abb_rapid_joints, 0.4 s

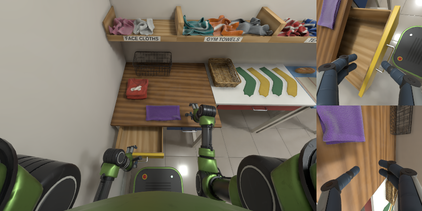R joints 8 -4 109 6 -95 -10, 559 -247 872, 78 9 -62, 62 -1 78, 43, tips 0 -31 146, 12 30 147, -12 30 147. L joints -9 -41 131 18 -96 17, 255 146 824, 51 -17 -84, -85 -26 -46, 56, tips 0 37 145, 12 -36 147, -12 -36 146. Torso joints 647. Base. Head 0 57. Camera 100 0 1639, 54 0 -84, 0 -100 0
T_ROB_R: MoveAbsJ [7.6,-3.9,109.2,5.6,-94.6,-9.7], vmax, fine, tool0;
T_ROB_R: g_MoveTo 43.4;
T_ROB_R: Set_thumb [0.0,-31.0,145.6];
T_ROB_R: Set_index [11.5,29.6,146.6];
T_ROB_R: Set_middle [-11.5,29.6,146.5];
T_ROB_L: MoveAbsJ [-8.9,-41.4,131.4,18.4,-96.1,16.6], vmax, fine, tool0;
T_ROB_L: g_MoveTo 55.9;
T_ROB_L: Set_thumb [0.0,36.9,145.4];
T_ROB_L: Set_index [11.5,-35.8,146.7];
T_ROB_L: Set_middle [-11.5,-36.2,146.2];
Set_torso [647.1];
Set_base [0.0,0.0,0.0];
Set_head [0.0,57.2];

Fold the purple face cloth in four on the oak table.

T_ROB_R: g_MoveTo 43.6;
T_ROB_R: Set_thumb [0.0,-31.0,145.5];
T_ROB_R: Set_index [11.5,29.6,146.5];
T_ROB_R: Set_middle [-11.5,29.7,146.4];
T_ROB_L: MoveAbsJ [-13.6,-25.4,129.1,25.0,-106.2,43.6], vmax, fine, tool0;
T_ROB_L: g_MoveTo 56.4;
T_ROB_L: Set_thumb [0.0,37.5,145.2];
T_ROB_L: Set_index [11.5,-36.0,146.7];
T_ROB_L: Set_middle [-11.5,-36.4,146.2];
Set_base [-0.1,0.0,0.0];
